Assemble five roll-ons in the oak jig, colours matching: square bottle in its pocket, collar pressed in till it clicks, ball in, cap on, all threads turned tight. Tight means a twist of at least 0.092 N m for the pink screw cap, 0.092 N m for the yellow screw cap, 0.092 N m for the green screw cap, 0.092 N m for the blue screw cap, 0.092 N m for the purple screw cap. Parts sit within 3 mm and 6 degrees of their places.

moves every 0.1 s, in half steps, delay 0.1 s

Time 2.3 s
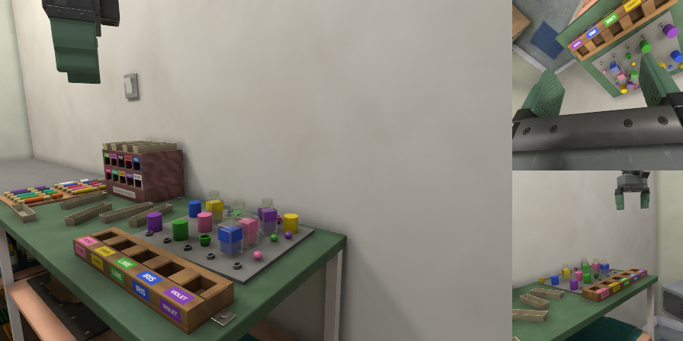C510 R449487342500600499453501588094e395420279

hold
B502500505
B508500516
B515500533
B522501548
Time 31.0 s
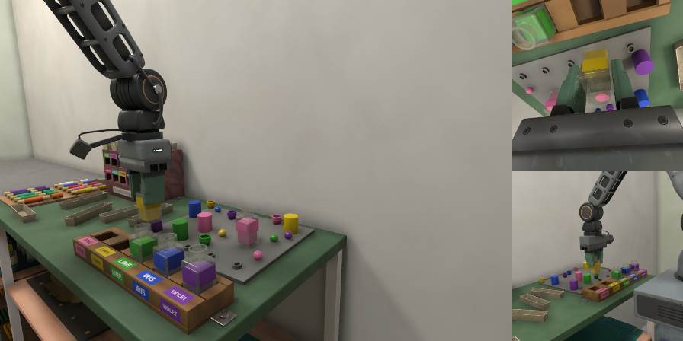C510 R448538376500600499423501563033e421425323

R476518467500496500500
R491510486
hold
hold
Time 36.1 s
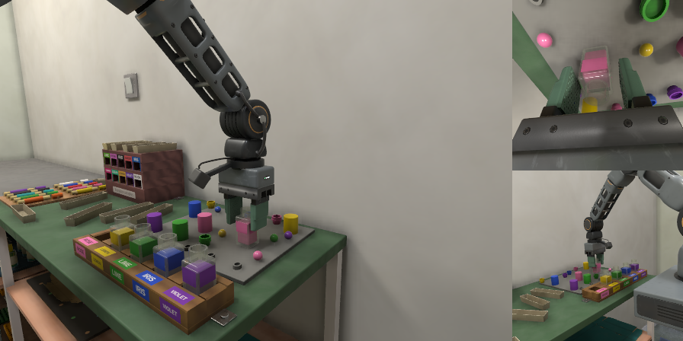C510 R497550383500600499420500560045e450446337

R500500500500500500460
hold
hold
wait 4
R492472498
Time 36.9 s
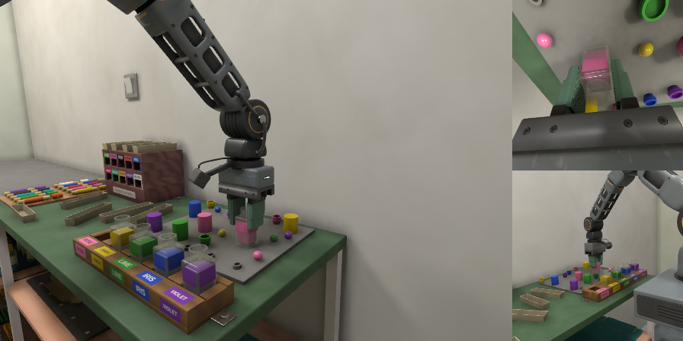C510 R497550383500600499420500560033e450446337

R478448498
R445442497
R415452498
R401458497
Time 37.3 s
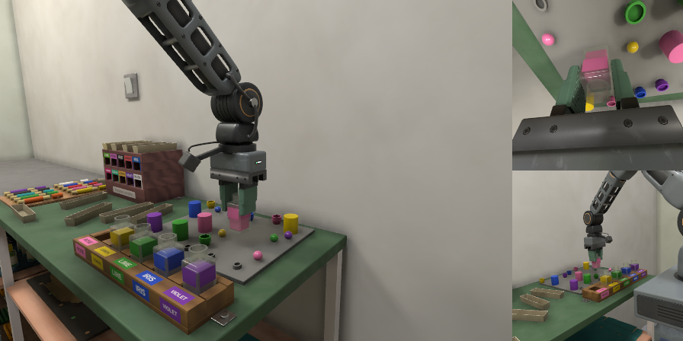C510 R488540382500600499420500560033e441436333

R397462496
R397468496
R395470496
R394474498
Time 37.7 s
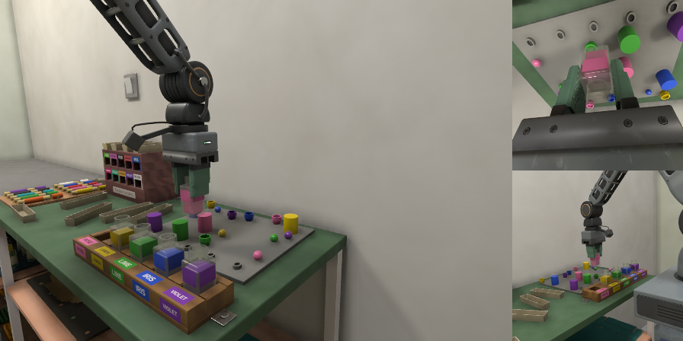C510 R466533381500600499420500560033e427428326

R394478498
R393488495
R395500496
R409526498
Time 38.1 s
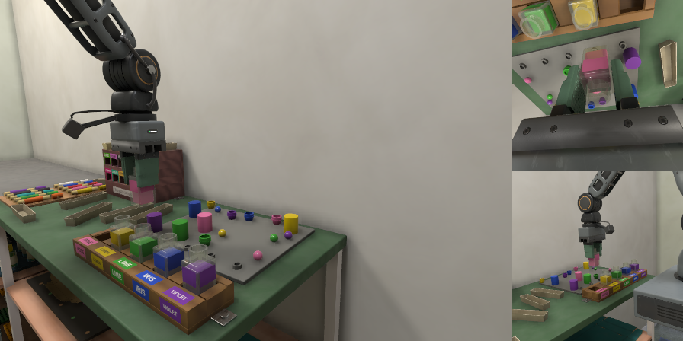C510 R443529380500600499420501560033e417424320

R429548498500502502500
R460554498
R484544499
R498526500
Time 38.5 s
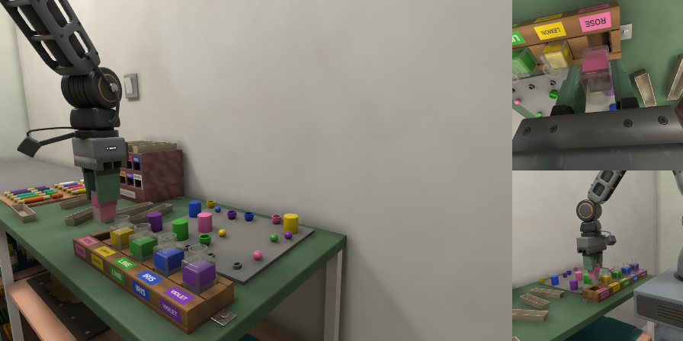C510 R430539380500600499421500561033e416426326

R500508500
hold
hold
R500508502
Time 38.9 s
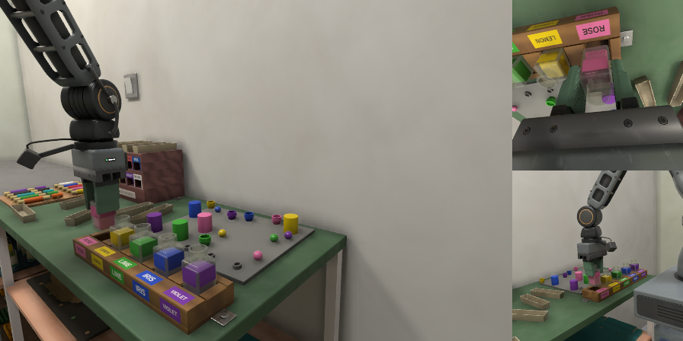C510 R430541380499600499421500561033e416426327

R502518502
R502526502
R500528500502500498500
R500526500
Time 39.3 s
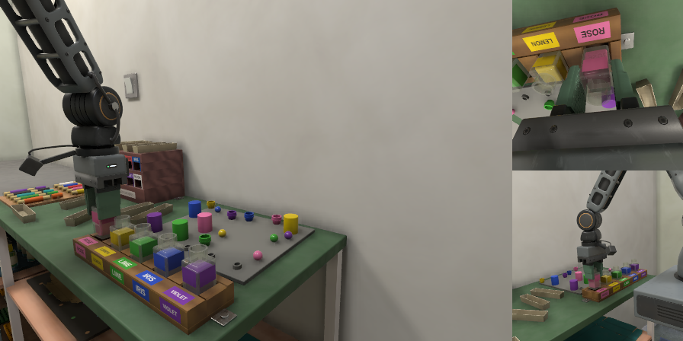C510 R430545380500600499421500561033e417428331

R500518500
R500512500
R500508500500500500510
R500504500500500500507
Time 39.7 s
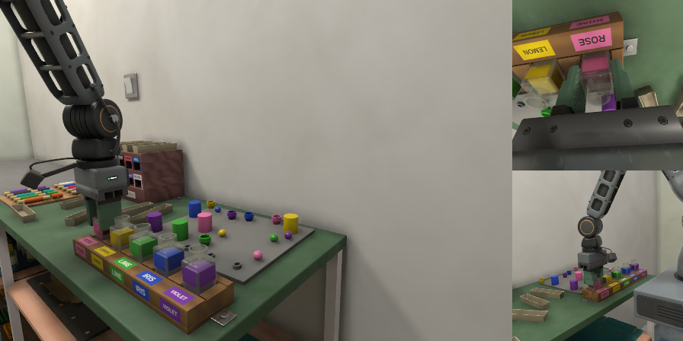C510 R430549380500600500421500561033e418429334

hold
hold
hold
hold
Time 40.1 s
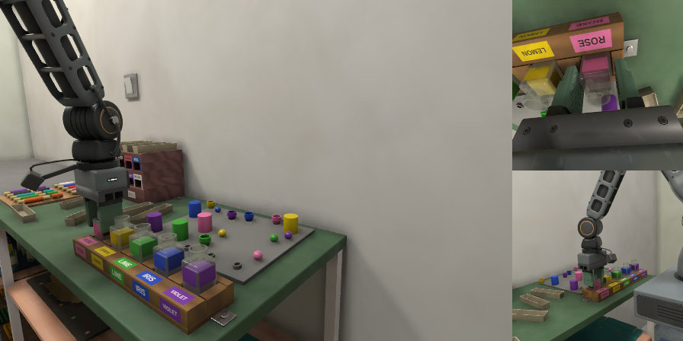C510 R430550380500600500421500561040e418429334

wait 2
R500470500
R506442503
R529436518500498500500
R557448540
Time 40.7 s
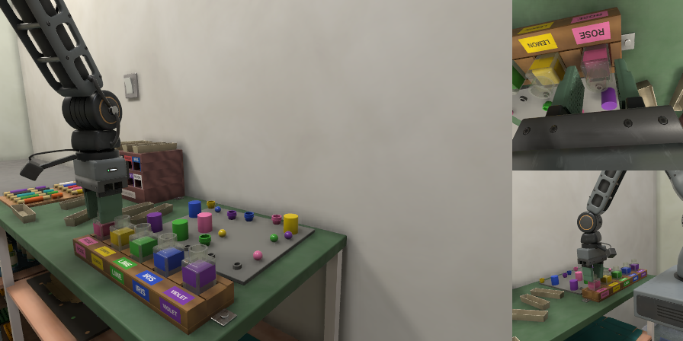C510 R431542381500600500421500561040e417426328

R577470554498494500500
R583490557498492500492
R584504559500492500500
R586510560500492500500
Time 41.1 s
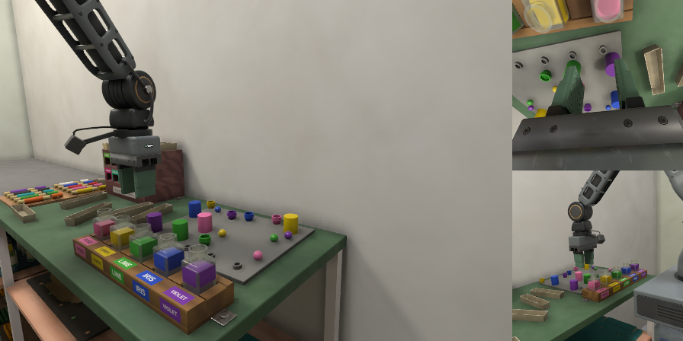C510 R448536393500600499418500557040e425431335

R586514560500492500500
R586516560500490498500
R586518560502490498500
R583520557502492500500
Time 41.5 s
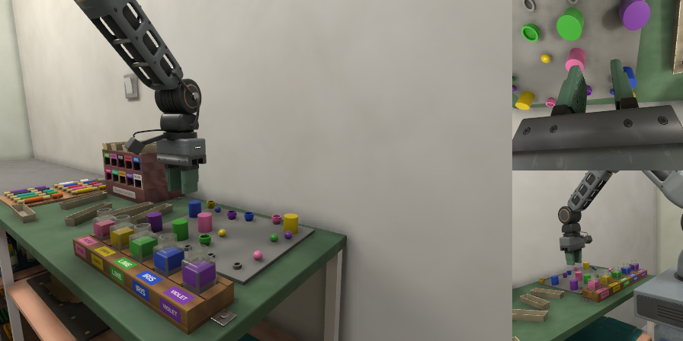C510 R466539406500600499414500551032e435443346

R581522557500494500500
R575522553500494498500
R555522539
R532522523
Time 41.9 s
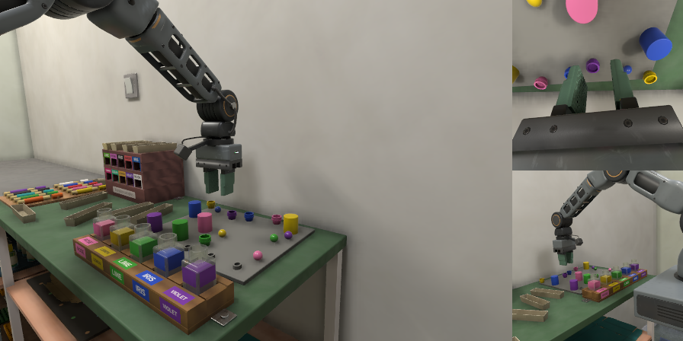C510 R483544418500600499412500547032e444457354

R514514511
hold
hold
R498500500500498500500
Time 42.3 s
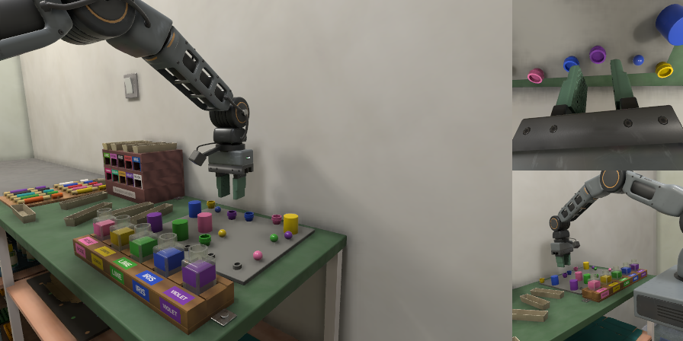C510 R486546420500600499412500547032e445460355

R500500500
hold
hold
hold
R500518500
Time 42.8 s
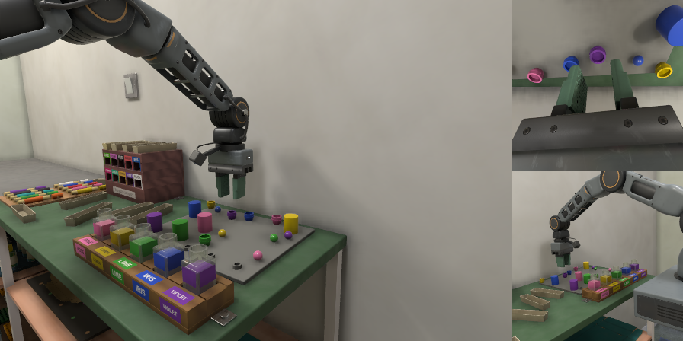C510 R486546420500600499411500546032e445460355

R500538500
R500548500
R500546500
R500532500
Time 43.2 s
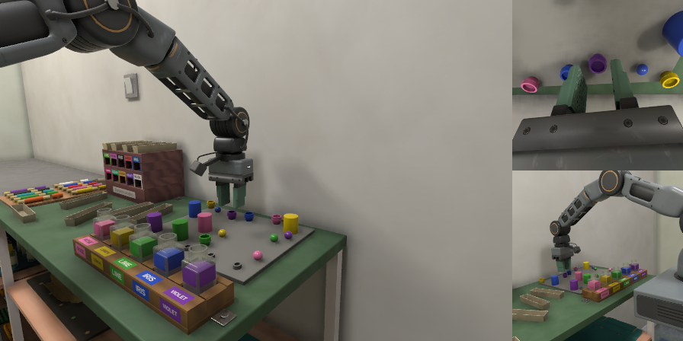C510 R486554420500600499411500546032e447465357

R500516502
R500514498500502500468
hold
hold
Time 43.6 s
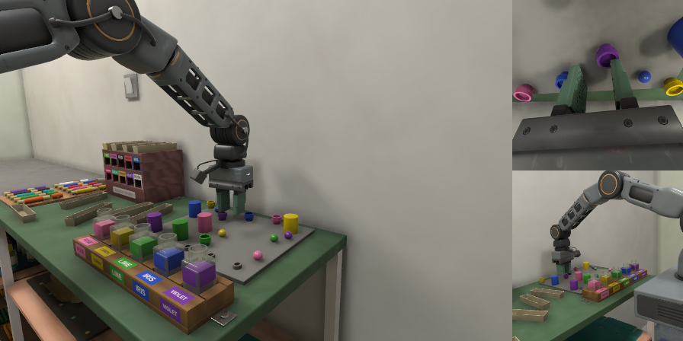C510 R486556420499600500412499547032e447465357

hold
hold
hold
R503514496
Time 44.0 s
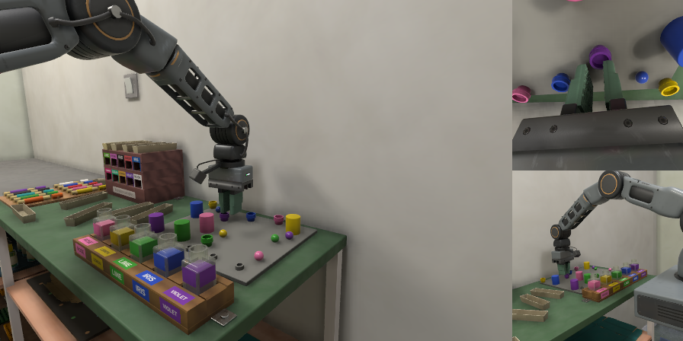C510 R486556420499600500412499547008e447465357

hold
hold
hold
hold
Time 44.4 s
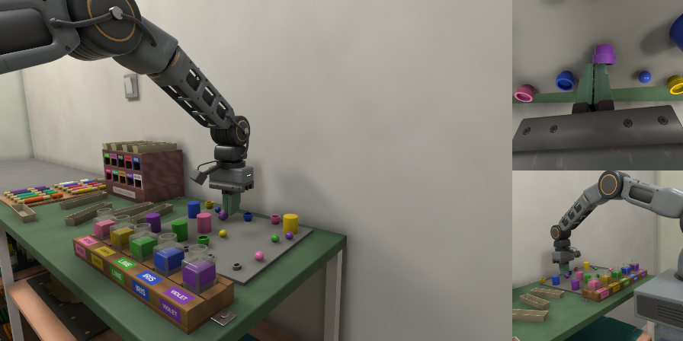C510 R486556420499600500412499547000e447465357

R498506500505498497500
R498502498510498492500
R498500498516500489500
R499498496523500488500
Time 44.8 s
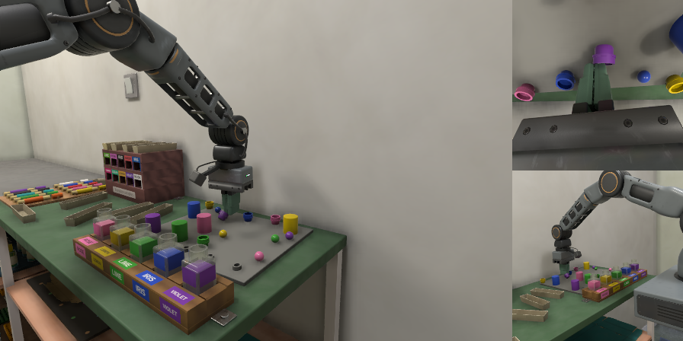C510 R486556420503600505411500546000e446461355

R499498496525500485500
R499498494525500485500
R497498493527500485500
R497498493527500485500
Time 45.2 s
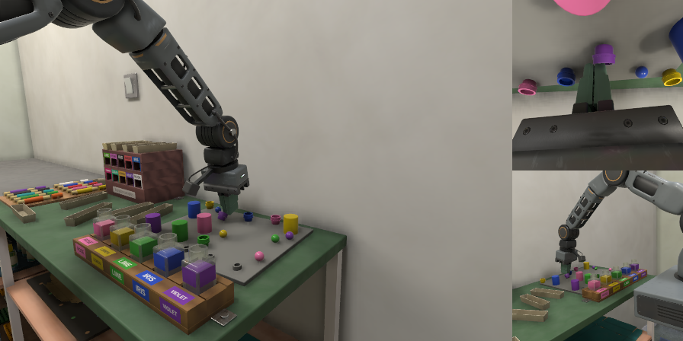C510 R486555419513596525411500547000e443452351

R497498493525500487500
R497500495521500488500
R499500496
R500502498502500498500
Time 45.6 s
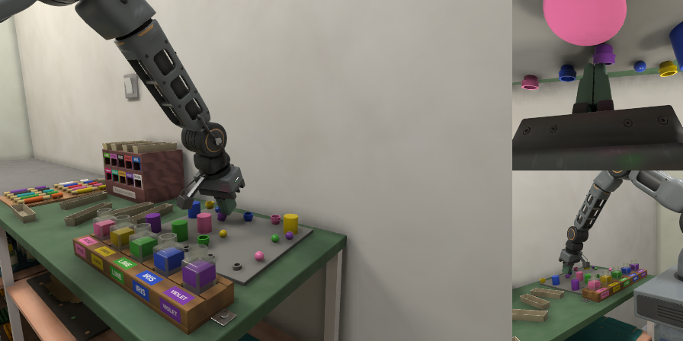C510 R485554418522589541412500547000e442449348

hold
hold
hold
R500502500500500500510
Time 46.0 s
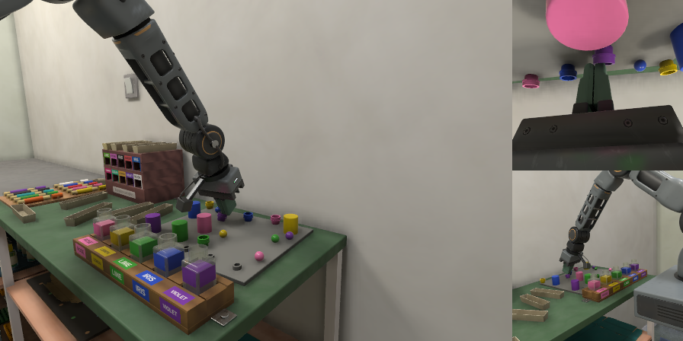C510 R485554418522588541412500547000e442449348

R498502500500500500508
hold
hold
hold
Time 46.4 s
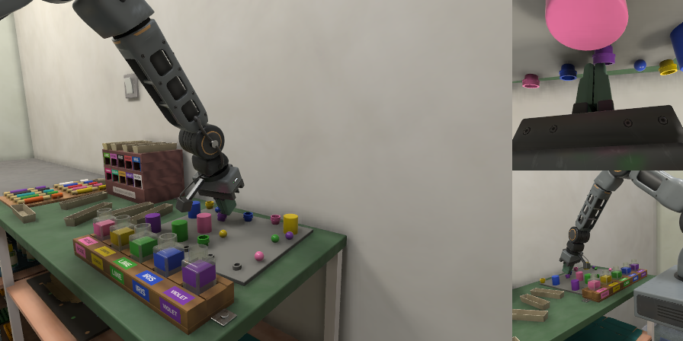C510 R485554418522588541412500547006e442449348

R502500500
hold
R500498500
R500494500
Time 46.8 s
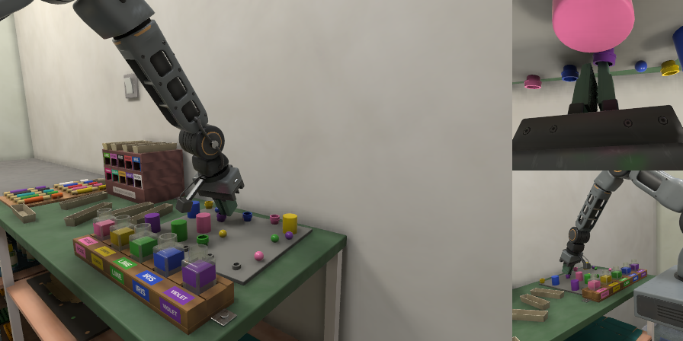C510 R485554418522588541412500547006e442449348

R500490500498500500500
R500488498495500503500
R496486497488502508500
R493486495482504511529
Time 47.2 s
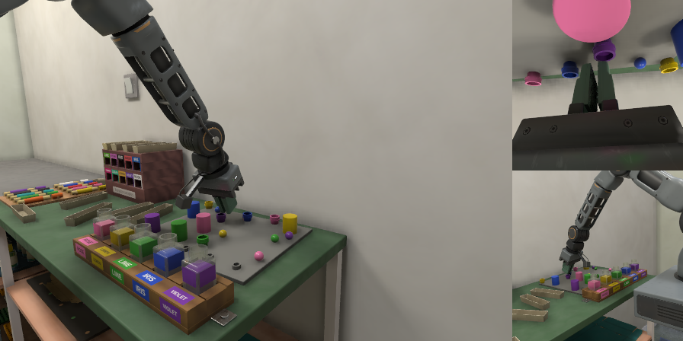C510 R485552418520590539412500547006e442448347

R489484494475506513500
R487484493470504517500
R485486493468504518500
R483488491468504518500
